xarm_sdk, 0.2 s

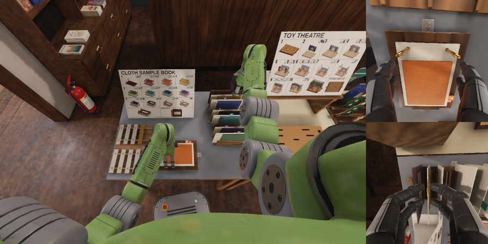R 631 -416 974, 9 -1 -100, -98 16 -9, 12, tips 18 -14 147, 18 14 147, -18 14 146, -18 -14 147. L 378 9 837, 0 -3 -100, 99 -16 1, 126, tips 18 74 147, 18 -74 147, -18 -74 147, -18 74 147. Base. Head -10 60. Camera 100 -13 1646, 49 -9 -87, -17 -98 0
right.set_servo_cartesian([630.9, -416.4, 974.3, -174.9, 0.1, -99.3])
right.set_gripper_position(78)
right.move_thumb(18.4, -13.8, 146.7)
right.move_index(18.4, 13.7, 146.5)
right.move_middle(-18.4, 14.4, 146.2)
right.move_ring(-18.4, -14.3, 146.8)
left.set_servo_cartesian([377.8, 9.5, 836.6, 179.7, 1.5, 80.5])
left.set_gripper_position(850)
left.move_thumb(18.4, 74.0, 146.9)
left.move_index(18.4, -73.8, 146.9)
left.move_middle(-18.4, -73.6, 146.8)
left.move_ring(-18.4, 73.6, 146.7)
base.move(0.0, 0.0, 0.0)
head.move(-10.0, 59.9)

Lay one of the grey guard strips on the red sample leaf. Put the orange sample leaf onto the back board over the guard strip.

right.set_servo_cartesian([630.8, -416.4, 974.4, -174.9, 0.1, -99.3])
right.set_gripper_position(76)
right.move_thumb(18.4, -14.0, 146.8)
right.move_index(18.4, 13.8, 146.5)
right.move_ring(-18.4, -14.3, 146.7)
left.set_servo_cartesian([378.1, 9.7, 865.5, 179.7, 1.5, 80.5])
left.move_thumb(18.4, 80.3, 143.0)
left.move_index(18.4, -79.3, 143.0)
left.move_middle(-18.4, -79.8, 142.9)
left.move_ring(-18.4, 79.9, 142.8)
base.move(0.0, 0.1, 0.0)
